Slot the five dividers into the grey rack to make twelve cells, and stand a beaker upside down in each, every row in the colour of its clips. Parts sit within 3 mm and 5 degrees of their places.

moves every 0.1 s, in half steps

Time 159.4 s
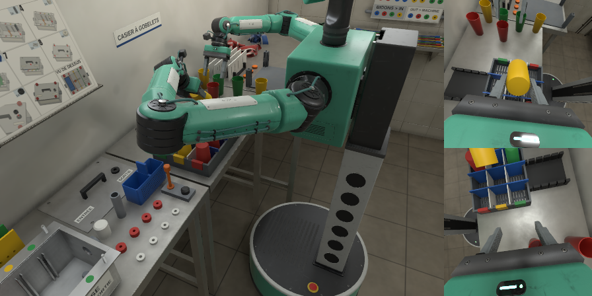C538 R482648566479586455410500543074e574613636 L469638508531571563590500456049e464589382

R498524533535498483500 L495510472467500517500
R499524535537500482500 L493510473467500517500
R499526535537500484500 L493510473465500517500e497452536
R497524536535500485500 L493508473465500517500e498450540
R499524535535500483500 L495508472465502517500e498454540
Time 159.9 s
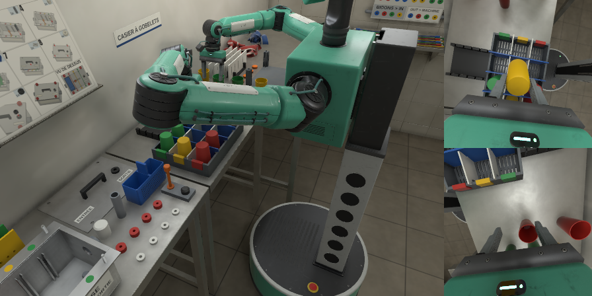C538 R481656577494599488410500543074e563606631 L467642500516593534590500457049e464578389

R497520536537500482500 L494508470465502515500e496458542
R498518532533500485500 L493506471465500515500
R499516527530500488500 L493508473467500517500
R501512520522500490500 L496526476473500515500
R501506512513498495500 L497542482480500511500
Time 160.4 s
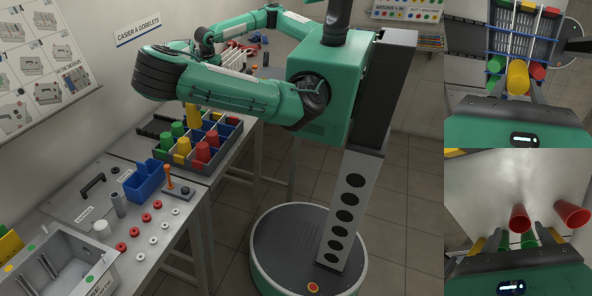C538 R480661585508598516410500544074e554602626 L465646493502600505590500457048e464568400

L499544490489500505500
R500498502502500500500 L501532498
L502516500
R502498500
hold
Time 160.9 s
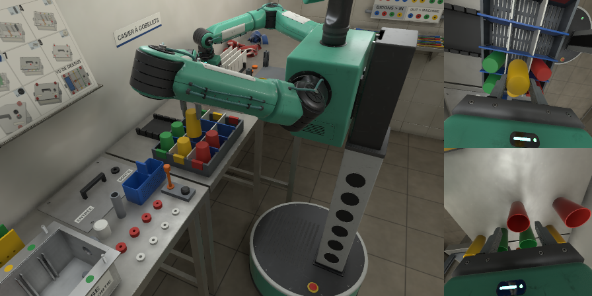C538 R480662586509598519410500543074e553602625 L464653491500600500590500457048e462570403

hold
R505510503 L502506501e499498504
R506524509 L502516500502500500500e497504505
R507538511 L504534499e491514506
R507546511500500502500 L502548500502500501500e485528512
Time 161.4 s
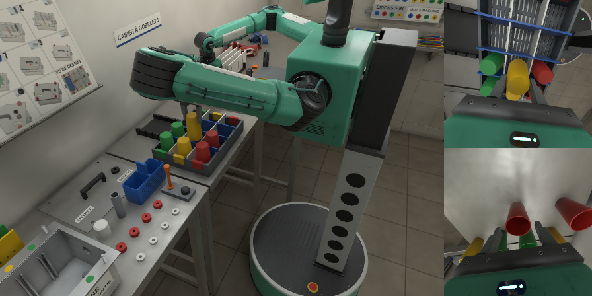C538 R481668587509598519410500543074e554604626 L464659492500600501590500457048e461571403

R506544509 L502558500e477548508
R506530507 L502556500e477552506
R504514501 L502548500
R502502500 L502536500
L504522499
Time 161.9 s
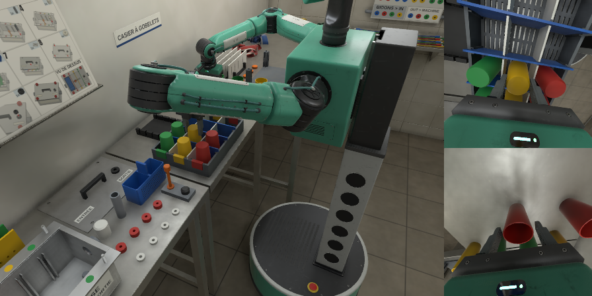C538 R481674589508598519410499543074e555608627 L464672492500600502590501457048e457580405

L502512500
L502506500
hold
R502498500500500500478 L502500500500500500516
hold
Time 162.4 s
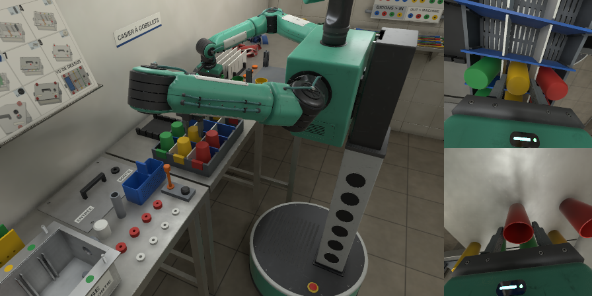C538 R481674589508598519410499543059e555608627 L464673492500600502590501457060e456581406

hold
hold
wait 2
R502496500500500500490 L504496499
R502486500 L502486500
R502470500 L502472500
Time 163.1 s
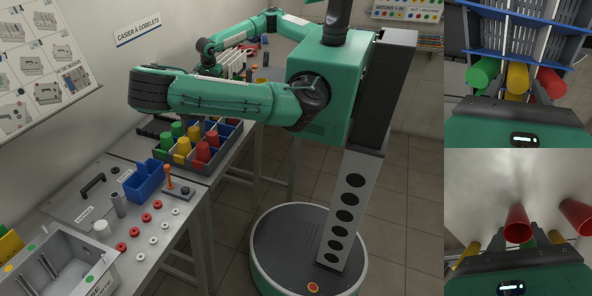C538 R481672589509598519410500543058e555607627 L464671492500600502590501457064e457581405

R502442500 L502448500502500500500
R502418500 L504430501505500497500e515478478
R503400497498502500500 L507440511516500492500e514492465
R502396493496502501500 L509458520528500487500e511516454
R501412481486500508500 L508472523533500483500e508532452
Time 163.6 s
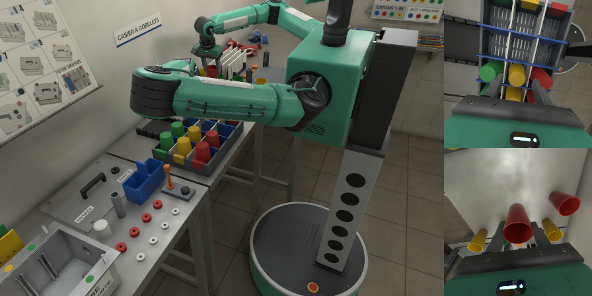C538 R481649588507598516410499544058e556598626 L465658495507598516590501457064e460579397

R502438467474500513500 L508476523535500483500
R503464462469500514500 L510476524535500483500
R504482458467500515500 L511474526533500483500
R504492458465500515500 L510474524533500483500
R503494456465500517500 L510474524535500485500
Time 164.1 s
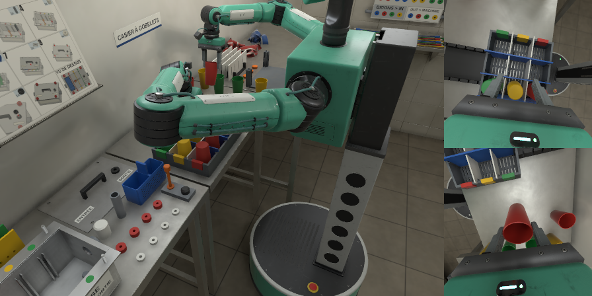C538 R481642577493599487410500544058e563600631 L467651501522586545590500456064e462589385

R503490456465500517500e529530517 L510474522535500485500
R503488456465500517500e529528515 L510472522533500483500
R504488458465500515500e526534514 L508472523533498483500
R504490458465500515500e528536513 L508472523535498483500
R504488458465500517500 L508470523535500483500e504538484
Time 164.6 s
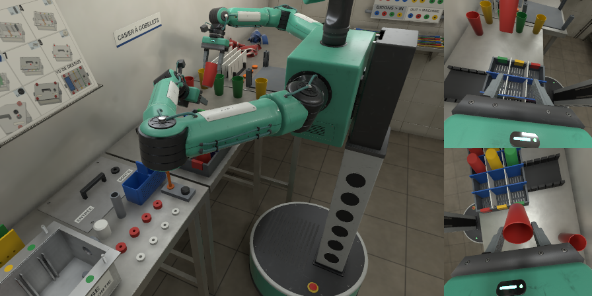C538 R482640565479588457410500544058e571608635 L469645507533564569590500457064e465599378

R504488458465500517500 L509470520533500483500
R504484458465500517500 L509468520533500485500
R506488457463500516500 L509472518533500485500
R504484460463500516500 L507470519535500483500
R504484460465500517500 L507470519535500483500
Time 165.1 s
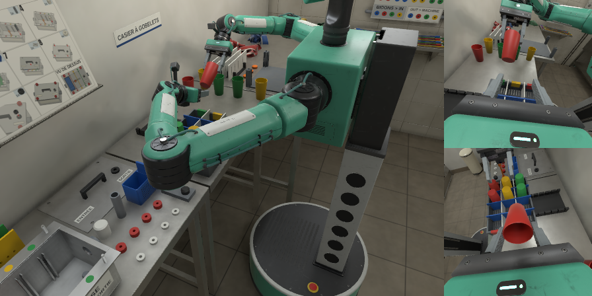C538 R482636555468567434410500544058e578618637 L471637512540537584590500457064e466609375

R504484460465500517500 L507468519535500483500
R505484462465500517500 L508468516533500483500
R507484461465500517500 L506472515531500486500
R507482461465500515500 L505474513528500487500
R505484464469498514500 L504480509520500491500
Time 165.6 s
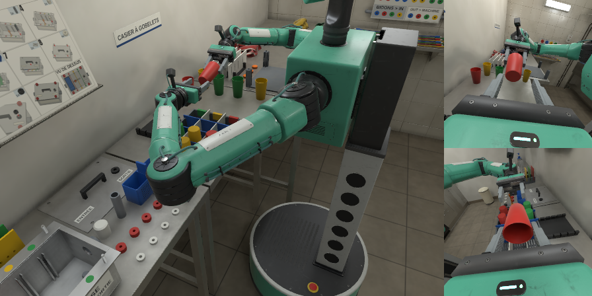C538 R483632544459535416410500543058e583632636 L472629516543504590590500456064e466623375

R505486470472498513500 L503488505513500495500e498518507
R505488478480500509500 L502494501
R505492486487502505500
R504496493495500503500
hold
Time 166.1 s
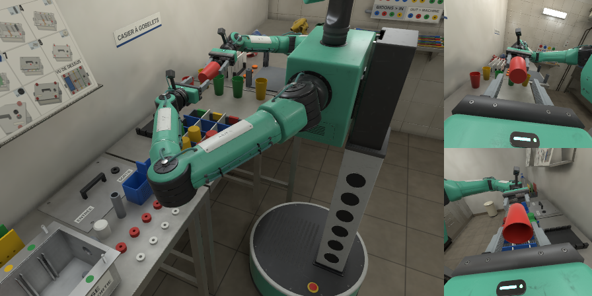C538 R483630540458521412410500543058e584641634 L472629517544500590590500456064e466625376

hold
L509500510
L516502523500498500500
L522502538
L526500545
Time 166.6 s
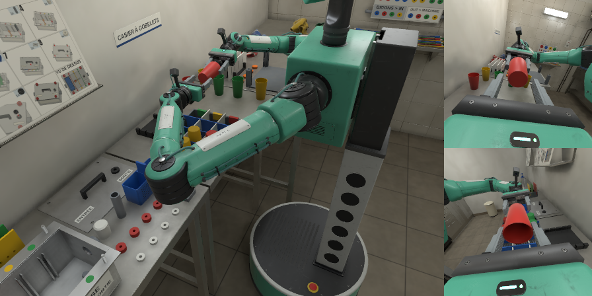C538 R483630540458521412410500543058e584641634 L475629523543500590590500457064e464626380

L523500542
L518500530
L510498514
L505498503
hold
R502498500 L502498500500500500476
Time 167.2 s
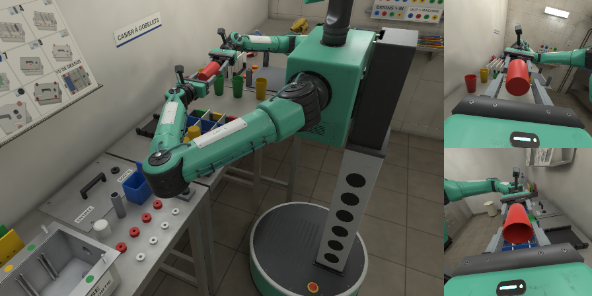C538 R483630540458521412410500543058e584641634 L478629528543500590590500457064e461628386

hold
hold
hold
R502498500500500500516
hold
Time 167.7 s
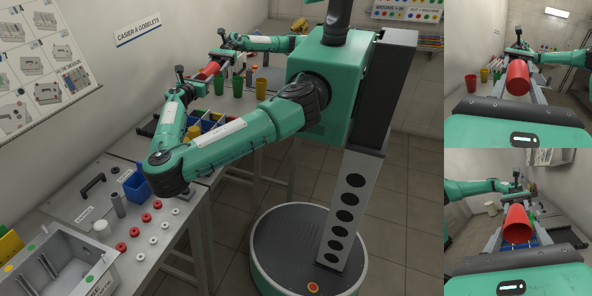C538 R483630540458521412410500543066e584641634 L477629528543500590590500457049e461627386

hold
hold
R502498501 L501498498
R507496511 L497498488
R514494523 L492500477499500502500
R517500541509500496500 L493502465491500504500
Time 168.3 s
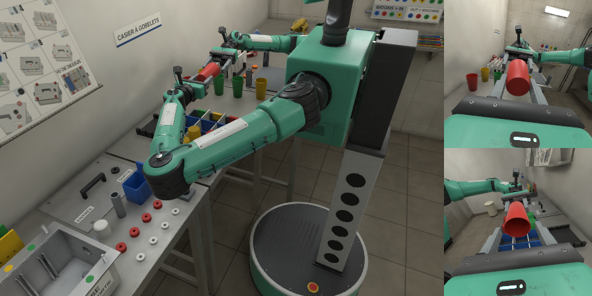C538 R485630544458522412410500543074e586640635 L476630525543502590590500457049e462627384

R516510554519500493500 L496506460484500508500
R511518557526500489500 L505510470474500513500
R503528553533500485500 L513514480469502514500e497418495
R499532552537500482500 L517514485465502517500e497412503
R501532551537500482500 L517514485465500517500e498416507
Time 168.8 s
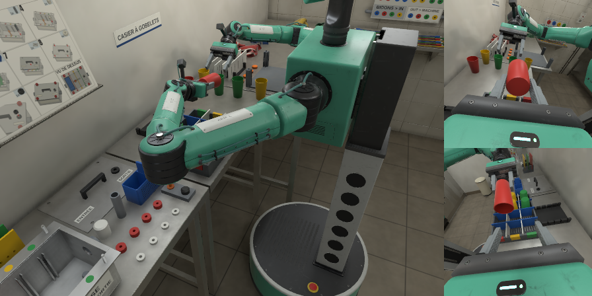C538 R486637558463550422410500543074e589630638 L478633518541530586590500457049e463609379

R501532551537500482500 L517512485465500517500
R501530551537500482500 L516512483465500517500
R501530553537500482500 L516512483465500515500
R501530553537500484500 L514512482465500515500
R501528553535500485500 L516512481465500517500
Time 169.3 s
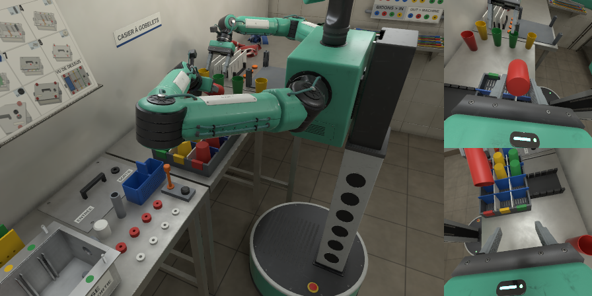C538 R486645573473578443410500543074e585621639 L482637514534561572590500457049e464589383

R501528553535500483500e474466496 L516512481465500517500
R504528555537500482500 L514512482465500517500
R504526555537500484500 L513510480465502517500
R504526555537500484500 L515510480465502515500e511430549
R502526555537500482500 L515510480467500515500
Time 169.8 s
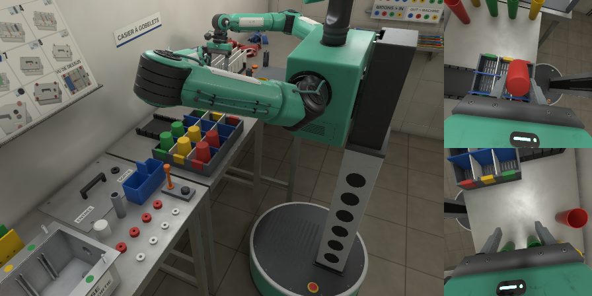C538 R486652586485594469410500543074e579614638 L485640510524583550590500457049e466569393

R502526555537500482500 L515510480467500517500
R502522555537500484500 L513508478465500517500
R504522555537500484500 L513506478465500517500
R504522555535500483500 L515506480467500515500e519442567
R502520549533500483500 L515506480467502515500
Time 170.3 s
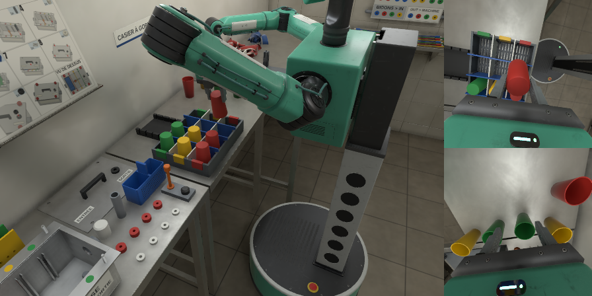C538 R486659602501600502410500543074e572610635 L488643504510597522590500457049e471552408

R501516543529500486500 L513510478467502515500
R502510531521498493500 L510526481472500513500e500484566
R503506518513498495500 L509542485480500511500e481510556
L506544492489500505500
L503532495
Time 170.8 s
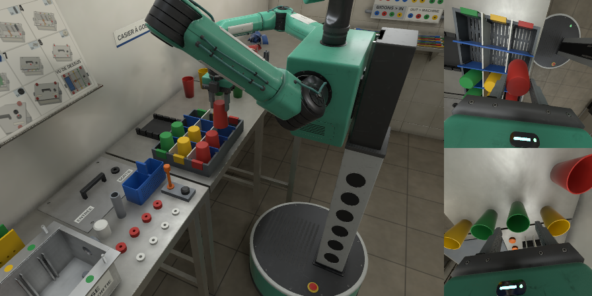C538 R486662609509598518410500543074e568608633 L490651501500600500590500457049e471548423

R501498498 L501516498
hold
hold
hold
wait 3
L499500496
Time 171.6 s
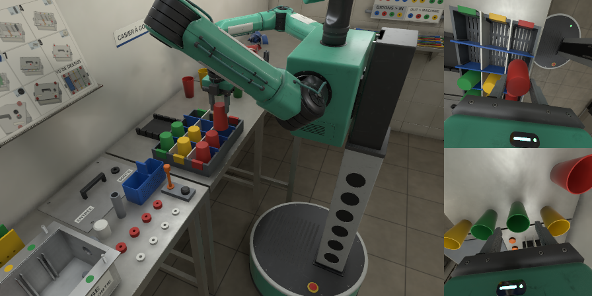C538 R486662609509598518410500543074e568608633 L490653501500600500590500457049e470549424

hold
L501498498
hold
hold
R503508503 L504508499e491512504
R506522507502502501500 L504518501e481524507
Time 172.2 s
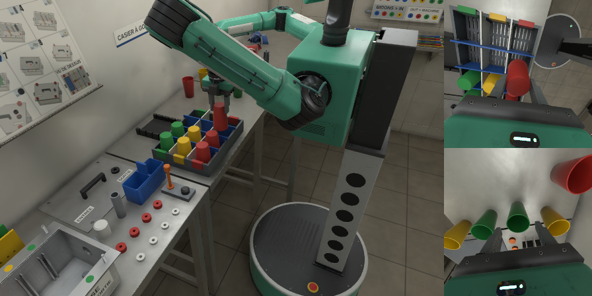C538 R486662609509598518410500543074e568608633 L490653501500600500590500457049e470550424

R506538509 L504536501e470538512
R506546509 L502548500e470542518
R506542507 L502556500e463556516
R505530505 L502556500e465556515
R502514501 L501548498e473544515
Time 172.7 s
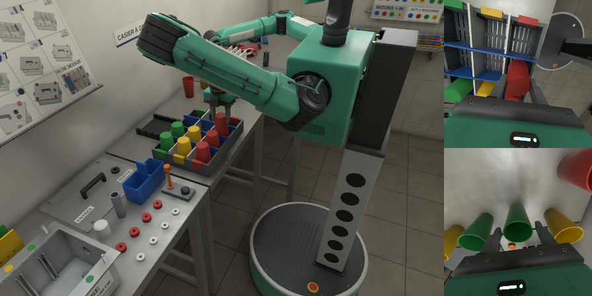C538 R487673612509598519410499544074e569613634 L490667501501600500590499457049e461562428

L501536498e477538508
L501524498e480540501
L501516498e485532498
L501508498e491518498
hold
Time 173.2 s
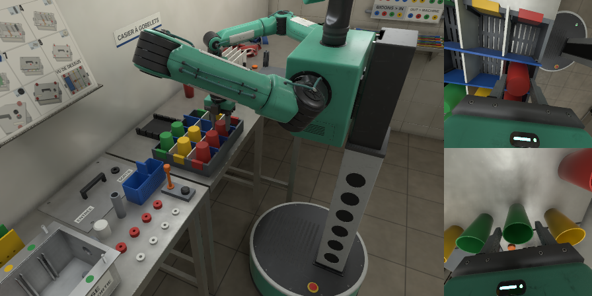C538 R487674612509598519410499544074e569613634 L490673501501600500590499457049e457570429

L502498500
R502498500500500500477 L502498500502500500515
hold
hold
hold
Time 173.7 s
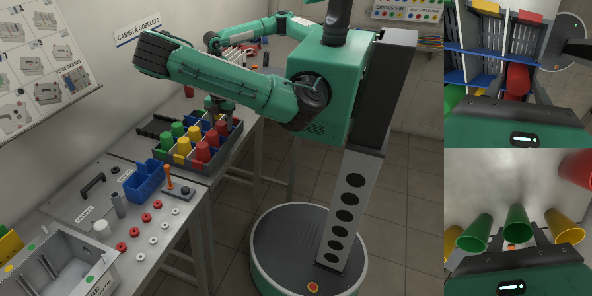C538 R487674612509598519410499544057e569613634 L490673501501600501590500457064e457570429

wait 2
R501496498500500500490 L501496498
R501484498 L501486498
R501468498 L502472500
R502442500 L500448500502500500500
R502416500 L498430500506500499500
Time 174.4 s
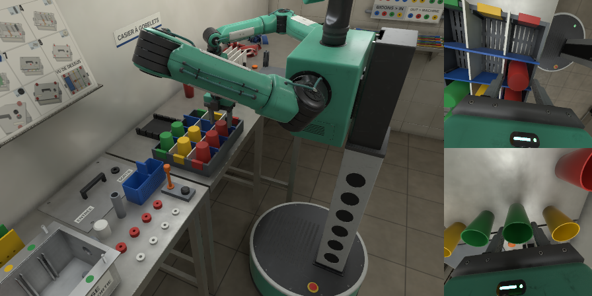C538 R488670612509598519410500544057e570610634 L490669501501600501590500457064e459567426

R501398496e497452497 L495438505517500494500
R499394490497500503500 L490460511528500487500e501520425
R496412470486500508500 L487474514533500483500
R498438451474500511500 L487476516535500483500
R498466443469500514500 L488476518535500483500
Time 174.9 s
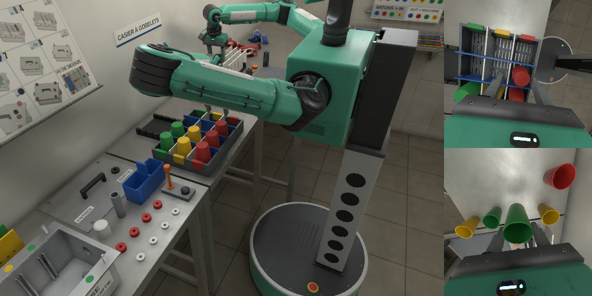C538 R487646608505599512410499544057e571601634 L488657504510597521590500457064e460572406

R499482438467500515500 L487476516533500483500
R498492436465500517500 L487474516533500485500
R496492435465500517500 L489474515535500485500
R498490435465500517500 L489474515535500483500
R498490435465500515500 L487472514535500483500e509550456
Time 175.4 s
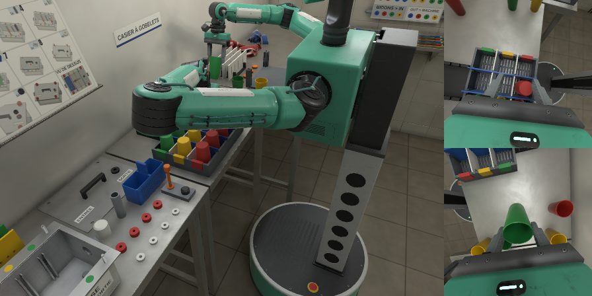C538 R486641590488597478410499544057e576607637 L484649509526581553590500457064e461587389

R496488437463500516500 L487472514535500483500
R498488436463500518500 L487472514533498485500
R499488438465500517500 L487470514533498485500
R499486438465500517500 L489470513535500483500
R499486438465500517500 L486470512535500483500
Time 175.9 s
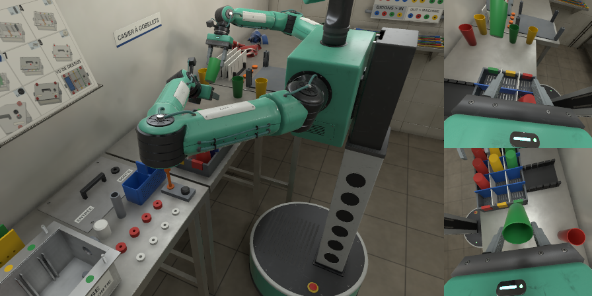C538 R485638573474582448410499544057e581616638 L480642512536556575590500457064e464600379

R499486438465500517500e513534501 L486470510535500483500
R499484438465500515500e510536499 L486468512535500485500
R499484440465500515500e505540497 L486470510535500485500
R499484440463500518500e507542496 L486468510533500483500
R499484440463500518500 L486470510533500483500
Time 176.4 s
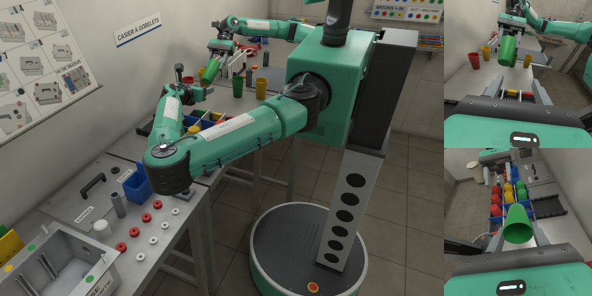C538 R484635557464556426410500544057e584626638 L475634515542525587590500457064e466616375

R499482440465500517500 L488470509531500486500
R502482442465498517500 L487474507528500487500
R501484448469500514500 L493480504520500491500
R501486456472500513500 L496488501513498495500
R502488468480500509500 L500494500
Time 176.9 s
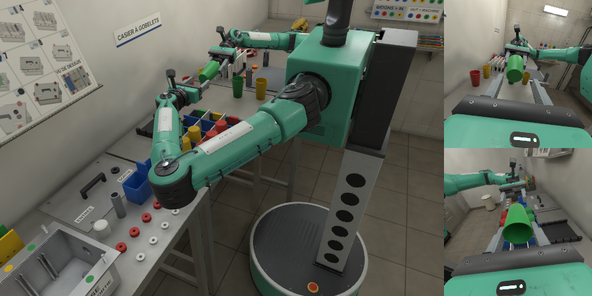C538 R483631542458527413410500543057e584639635 L472629517543501590590500457064e467627376

R503492481489500505500 L502498500502500500500
R502496491495500503500
hold
hold
hold
hold
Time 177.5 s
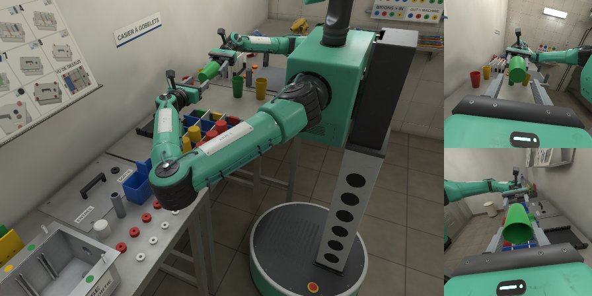C538 R483630540458520412410500543057e584642634 L472629517543500590590500457064e467627376

hold
L504498501
hold
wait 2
L507500513e491496513
L515500525500498500500
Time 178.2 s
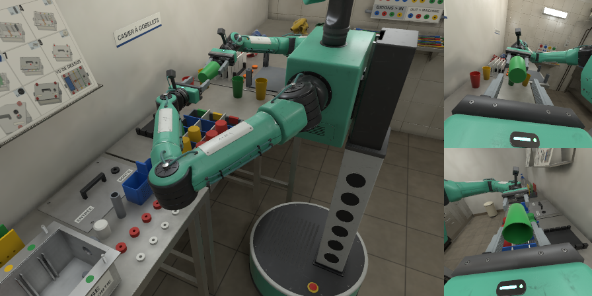C538 R483630540458521412410500543057e584642634 L472629518543500590590500457064e466627377

L521500540
L525500547
L521500542
L518500530
L510498514
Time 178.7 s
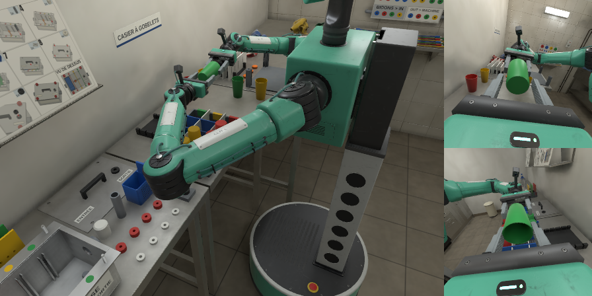C538 R483630540458520412410500543057e584642634 L477629528543500591591500457064e461628385

hold
hold
L502498500500500500476
hold
hold
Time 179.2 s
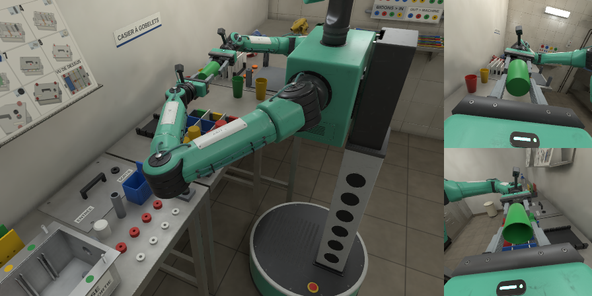C538 R483630540458521412410500543057e584642634 L477629529542500591591500458048e461628386

hold
R502498500500500500517
hold
hold
hold
R504498499 L501498498
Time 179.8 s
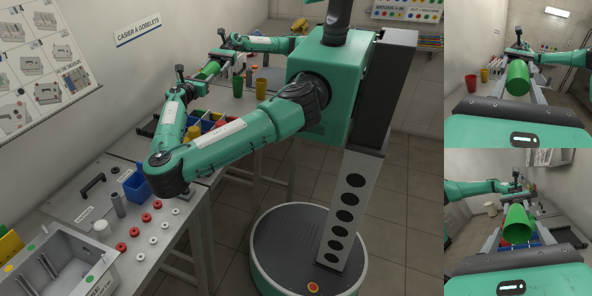C538 R483630540458521412410500543074e584642634 L478629529543500591591500457048e461628386

R508496508 L497498488
R514494521502500500500 L492500477498500500500
R525498535508500498500 L486502469491500504500
R534504545513500495500 L481506468482500509500
R540514543522500488500 L482510480474500513500
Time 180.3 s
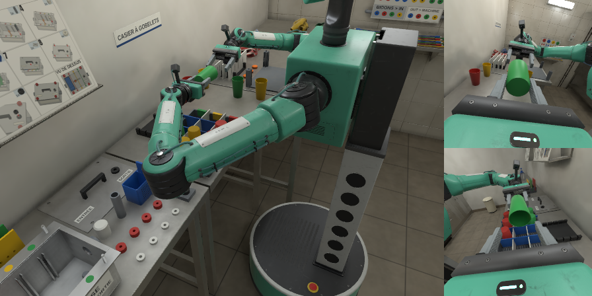C538 R488631548458528414410500544074e590639636 L474630522542510590591500458048e463623381

R543524539529500486500 L486514493469500516500
R544530534533498485500e518474508 L488514501467500517500e486420518
R544532536535498483500e524456512 L488514501465502517500
R544530536535500483500 L487514499465502517500
R544528536533500485500 L487514497465500517500
